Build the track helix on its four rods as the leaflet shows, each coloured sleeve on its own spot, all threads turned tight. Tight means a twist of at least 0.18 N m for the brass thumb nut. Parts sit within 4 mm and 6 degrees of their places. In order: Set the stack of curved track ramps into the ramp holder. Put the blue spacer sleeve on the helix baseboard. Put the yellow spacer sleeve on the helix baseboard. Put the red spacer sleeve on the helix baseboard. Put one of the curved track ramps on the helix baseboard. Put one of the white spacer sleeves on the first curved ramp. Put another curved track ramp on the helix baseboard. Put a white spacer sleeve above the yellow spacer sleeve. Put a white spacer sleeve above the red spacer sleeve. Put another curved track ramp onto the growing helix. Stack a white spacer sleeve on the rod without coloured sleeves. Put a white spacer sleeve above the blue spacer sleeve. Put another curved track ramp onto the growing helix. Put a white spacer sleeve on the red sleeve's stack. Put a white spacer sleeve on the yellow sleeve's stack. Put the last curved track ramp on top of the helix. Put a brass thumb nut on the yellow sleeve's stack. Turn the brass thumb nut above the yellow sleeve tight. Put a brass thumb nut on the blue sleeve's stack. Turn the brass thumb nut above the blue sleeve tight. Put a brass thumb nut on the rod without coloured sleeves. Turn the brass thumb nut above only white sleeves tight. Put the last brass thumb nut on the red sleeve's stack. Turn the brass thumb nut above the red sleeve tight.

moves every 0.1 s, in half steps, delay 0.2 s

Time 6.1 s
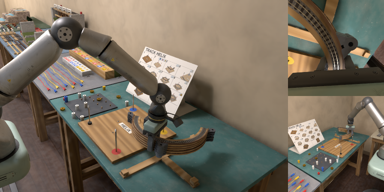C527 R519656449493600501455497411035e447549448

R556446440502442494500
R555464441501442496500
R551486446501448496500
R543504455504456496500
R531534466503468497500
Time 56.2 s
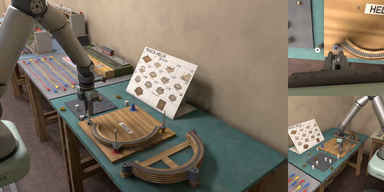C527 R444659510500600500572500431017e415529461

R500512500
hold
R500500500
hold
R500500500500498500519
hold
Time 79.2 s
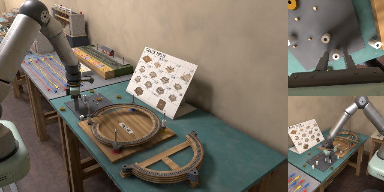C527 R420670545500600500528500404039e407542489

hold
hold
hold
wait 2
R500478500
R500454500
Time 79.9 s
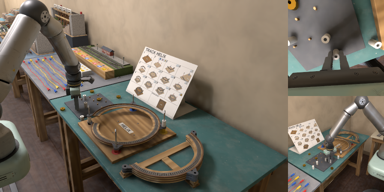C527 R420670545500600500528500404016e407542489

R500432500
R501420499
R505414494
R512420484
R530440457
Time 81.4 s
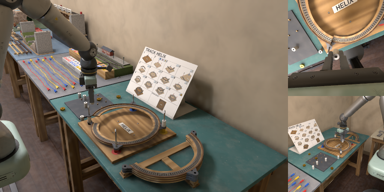C527 R451637502500600501528501404016e402521452

R569486404
R569486404
R569488407
R564492413
R556498422
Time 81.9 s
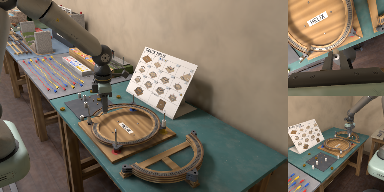C527 R472633472500600501528501404016e406520442

R539508447
R521518470
R509514490
hold
R500500500
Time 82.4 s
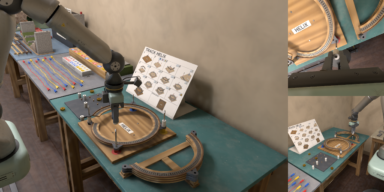C527 R481635460500600500528500404016e411522440

hold
R500502500
R500516500
R499528501
R499528501
R500522500
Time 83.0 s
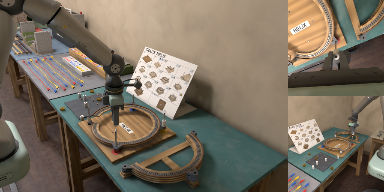C527 R481638460500600500528500404016e413523440

R500524500
R500532500e523510499
R500548500
R500564500
R501570501
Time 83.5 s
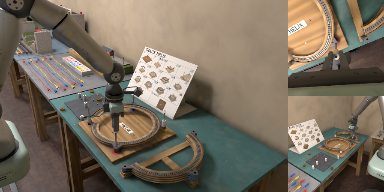C527 R481647459500600500528500404016e419526441

R500564500
R500548500
R500530500
R499514499
hold
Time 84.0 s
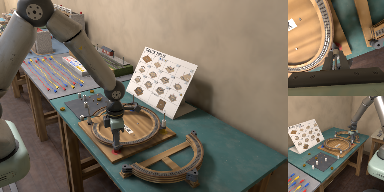C527 R481662460500600500528500404016e427531443

R500500500
hold
R500500500500500500520
hold
hold
hold
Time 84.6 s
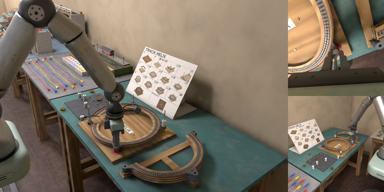C527 R481663460500600500528500404036e429532444

R500496500
R500478500
R501456501
R500432500
R504418498
R519424488
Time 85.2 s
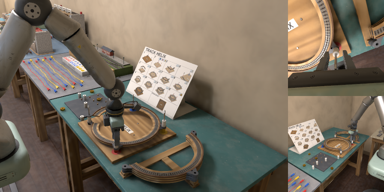C527 R481656460500600500528500404036e422528442

R541440475500498500518
R568466459
R590490446499496501500
R600506439
R600510439499496499500
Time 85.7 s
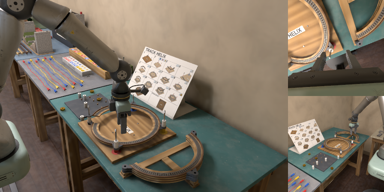C527 R490640454501600500529500404054e420526439

R600512439500496497500
R601516440501496499500
R600516439500496500500
R597514442
R590514446499498499500
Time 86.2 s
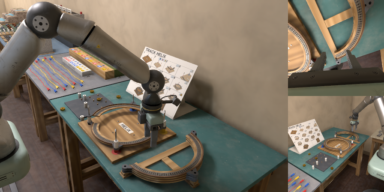C527 R517643437500600500533500406054e439539433

R581516451500496497500
R555524468
R527528484
R510518495
hold
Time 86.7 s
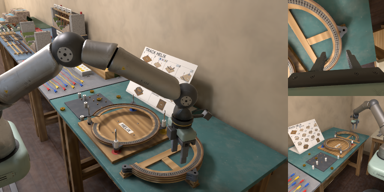C527 R539648423500600500535500407054e455557427

hold
hold
R499516501
R499534501
R500546503
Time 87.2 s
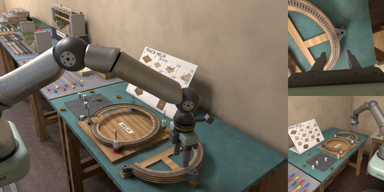C527 R541650423501600500535499407054e456558426

R499548501
R500542500
R500530500
R500524500
R500520500
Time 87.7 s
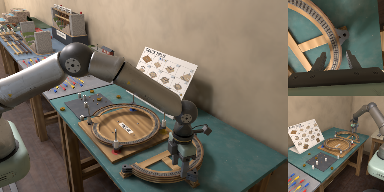C527 R541662423501600500535499407054e459564426

R500512500
hold
hold
R500498500500500500460
R500498500500500500460
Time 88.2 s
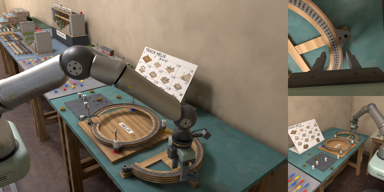C527 R540665423501600500535499407054e460565426

R500500500500500500463
hold
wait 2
R500480500
R500458500
R495440503500502500500
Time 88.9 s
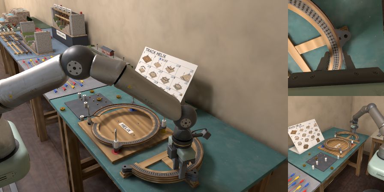C527 R540664423501600500535499406034e459564427

R486432509501506501500
R469430523501512501500
R450434536500516500500
R433442548500522500500
R421450556499526501500
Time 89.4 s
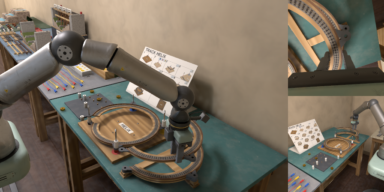C527 R535648427501600500529500404034e454555428

R412464561499528501500
R409478564501530501500
R406490564501532501500
R406496564500530500500
R408500565500530500500
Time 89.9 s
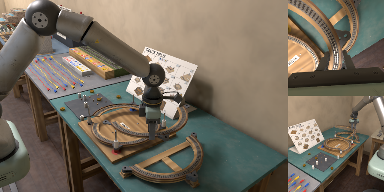C527 R513638443501600500503500400034e435536437

R408500565500530503500
R408502565500530503500
R409500564500530500500
R417500557500528500500
R429502550501524501500
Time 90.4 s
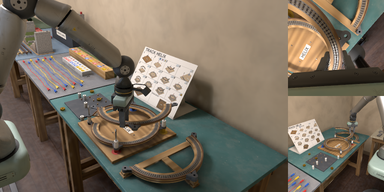C527 R484638463501600499471499404034e414524445

R451510534501516501500
R473516519500508500500
R491514508500504500500
hold
hold
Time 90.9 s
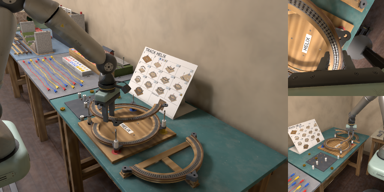C527 R473640471500600499458499409034e409522448

hold
R499510499
R499520499503500500500
R500522500
R500518500
R500516500
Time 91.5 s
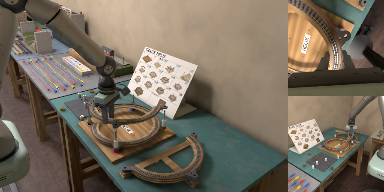C527 R473643471500600500458500409034e411523448

R500518500e514506499
R500528500
R500538500
R500544500
R500542500
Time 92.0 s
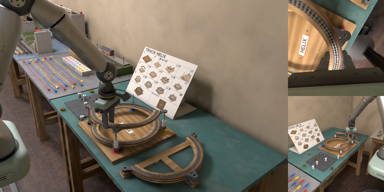C527 R473649471500600500458501409034e414525449

R500532500
R500520500
R500510500
hold
hold
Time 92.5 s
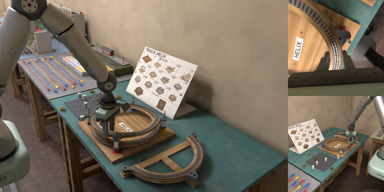C527 R473658471500600501458501409034e420528452

hold
R500500500500500500513
hold
hold
hold
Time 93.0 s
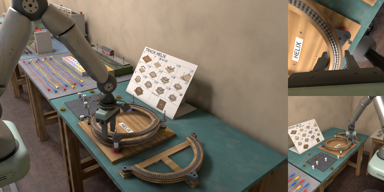C527 R473659471500600501458501409047e420529452

R499490501
R499474501
R488464513500504500500
R472464534500510500500
R452468557499516501490
R441470573499522501500
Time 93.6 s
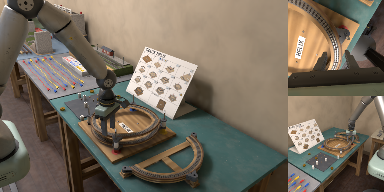C527 R471653473500600501456501410047e414525451

R434472580500524500500
R431472583500524500500
R430476585500524500500
R430482588500524500500
R430490585500524500500
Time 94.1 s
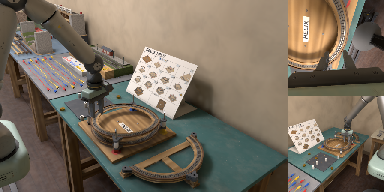C527 R454645494500600500438500421037e401522456

R431496583500524500500
R438510576501522501500
R450526563501518501500
R466546542500514500500
R482564524
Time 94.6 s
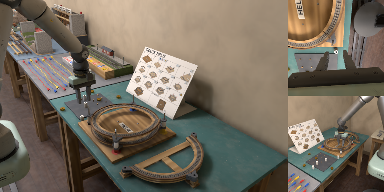C527 R437644515500600500424500435037e396523463

R494568510
R497556503
R499534499
hold
R501502499500502500500
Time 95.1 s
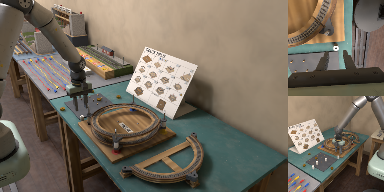C527 R432659521500600500420500440037e399530476

hold
hold
R500516500
R500532503
R500538503
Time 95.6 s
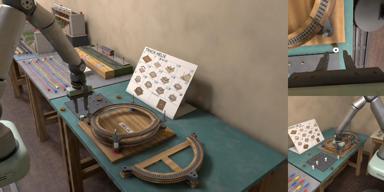C527 R432661521500600500419500441037e400530477

R500538500
R500534500
R500526500
R500514500
hold
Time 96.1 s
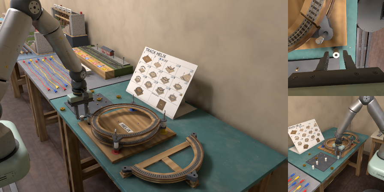C527 R432671521500600499419500441037e404535483

hold
R500498500501500501463
hold
hold
hold
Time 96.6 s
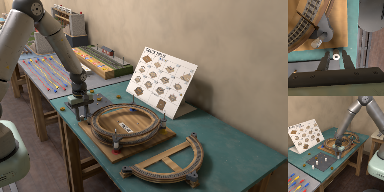C527 R432672521500600500419500441017e405536483

hold
hold
R500480500
R500456500
R499434499e479466457
R500422500e476462449
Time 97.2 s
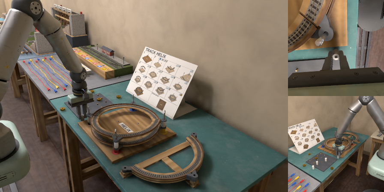C527 R432667521500600500419500441016e403534480

R501416499500498500500e473464449
R503418497499492499500e474468451
R509428492500472500500
R519442485500450500500
R527456476500430500500
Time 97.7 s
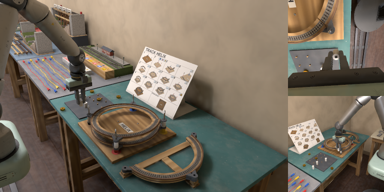C527 R432648521500600500423500436016e397526469

R530466473499416501500
R532472470499412501500
R531476471500414500500
R524482476500430500500
R519490482500448500500
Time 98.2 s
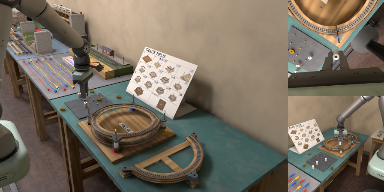C527 R441636513500600500492500400016e398521456

R512506489500468500500
R504518496500486500500
R501516499
R500506500500498500500
R500500500
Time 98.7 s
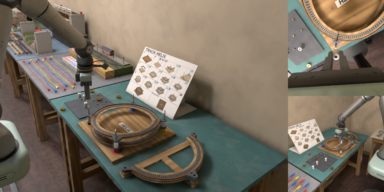C527 R444637510499600500519500402016e400521456

hold
hold
hold
R500514500
R500528500
R500528500
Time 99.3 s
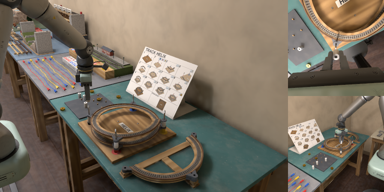C527 R444639510499600500520500402016e401522456

R499522501
R500522500
R500528500
R500538500
R500546500
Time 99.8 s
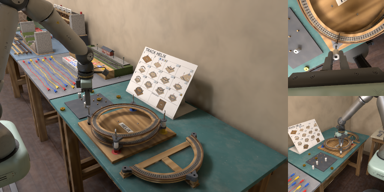C527 R444646510499600500520500402016e404524460

R500542500
R500528500
R500512500
hold
R500500500
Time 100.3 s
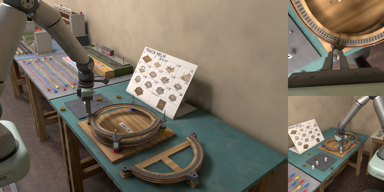C527 R444655510499600500520500402016e408527464

hold
R500500500500500500520
hold
hold
hold
R500496500
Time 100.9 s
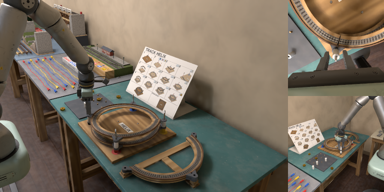C527 R444655510499600500520500402036e408527464

R500480500
R499460504
R493448517500496500500
R484450539500492500503
R472470568500486500500
R463494593500482500500
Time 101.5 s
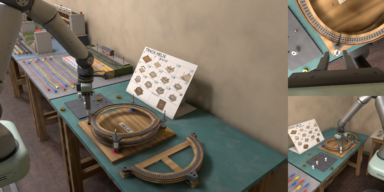C527 R443647512500600500521500402036e404525461

R457512606500480500500
R457518606500478500500
R457522606500478500500
R457526606500480500500
R457526606500480500500
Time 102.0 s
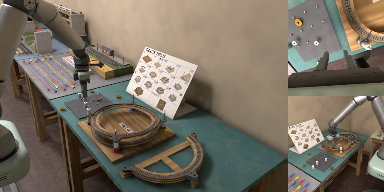C527 R433645537500600500537500407039e404530473

R457526606501478499500
R455526605503478500500
R457524603501478501500
R462524597500480500500
R464526586501484499500
